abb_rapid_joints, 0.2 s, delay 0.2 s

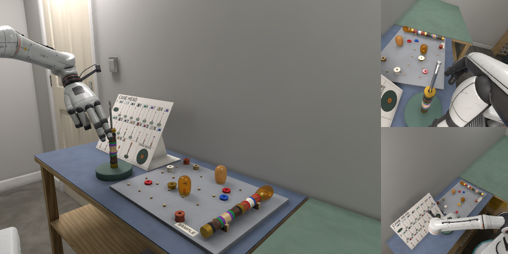R joints -51 14 88 -77 126 109, 483 282 181, 31 -1 -95, -9 -100 -2, 122, tips 18 -9 176, 29 144 178, 7 125 177, -14 57 94, -30 56 84. Torso joints 328. Base. Camera 220 -689 429, 54 80 -24, 83 -56 0
MoveAbsJ [-51.3,14.3,87.6,-77.0,125.5,108.6], vmax, fine, tool0;
g_MoveTo 122.0;
Set_thumb [17.7,-8.7,176.2];
Set_index [29.3,144.4,177.7];
Set_middle [7.0,124.7,177.2];
Set_ring [-14.3,56.9,93.9];
Set_little [-30.3,55.8,84.3];
Set_torso [328.1];
Set_base [0.0,0.0,0.0];

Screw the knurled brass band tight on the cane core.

g_MoveTo 136.3;
Set_thumb [21.6,-15.5,175.3];
Set_index [33.8,149.0,176.7];
Set_middle [8.7,148.8,177.5];
Set_ring [-14.4,56.9,94.1];
Set_little [-29.8,55.8,84.3];
Set_base [0.0,-0.1,0.0];
